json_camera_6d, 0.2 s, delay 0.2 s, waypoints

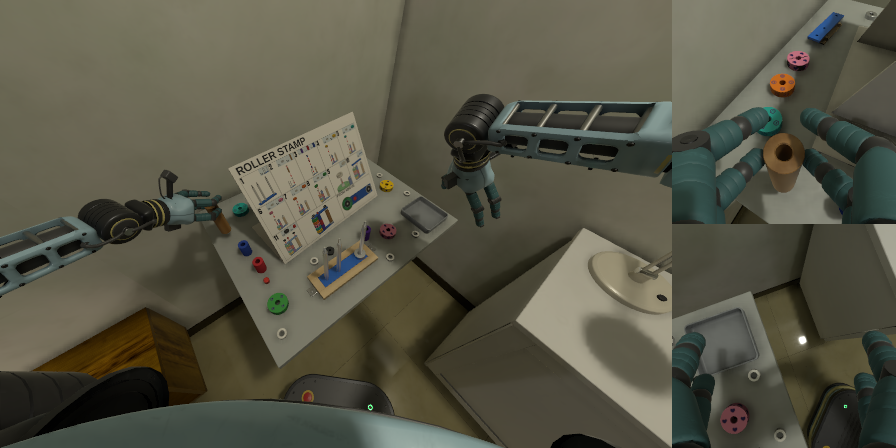R 318 -62 539, 43 45 78, 32 74 -60, 112, tips 19 -66 131, 19 66 131, -19 66 131, -19 -66 131. L -345 -59 616, 31 -25 92, 93 29 -23, 22, tips 19 19 131, 19 -19 131, -19 -22 132, -19 22 132. Base. Head 7 51. Camera 591, 0 -63 -78
{"right": {"position": [0.318, -0.062, 0.539], "rotation": [0.848, -0.502, -0.171, 0.316, 0.737, -0.598], "gripper": 0.112, "thumb": [0.019, -0.066, 0.131], "index": [0.019, 0.066, 0.131], "middle": [-0.019, 0.066, 0.131], "ring": [-0.019, -0.066, 0.131]}, "left": {"position": [-0.345, -0.059, 0.616], "rotation": [0.210, -0.925, -0.318, 0.928, 0.291, -0.234], "gripper": 0.022, "thumb": [0.019, 0.019, 0.131], "index": [0.019, -0.019, 0.131], "middle": [-0.019, -0.022, 0.132], "ring": [-0.019, 0.022, 0.132]}, "base": [0.000, 0.000, 0.000], "head": [0.122, 0.889]}

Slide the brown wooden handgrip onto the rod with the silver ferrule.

{"right": {"position": [0.319, -0.062, 0.539], "rotation": [0.849, -0.501, -0.170, 0.316, 0.738, -0.597], "gripper": 0.112, "thumb": [0.019, -0.066, 0.131], "index": [0.019, 0.066, 0.131], "middle": [-0.019, 0.066, 0.131], "ring": [-0.019, -0.066, 0.131]}, "left": {"position": [-0.331, -0.061, 0.578], "rotation": [0.215, -0.923, -0.320, 0.924, 0.298, -0.238], "gripper": 0.023, "thumb": [0.019, 0.020, 0.131], "index": [0.019, -0.020, 0.131], "middle": [-0.019, -0.016, 0.130], "ring": [-0.019, 0.015, 0.130]}, "base": [0.000, 0.000, 0.000], "head": [0.110, 0.888]}
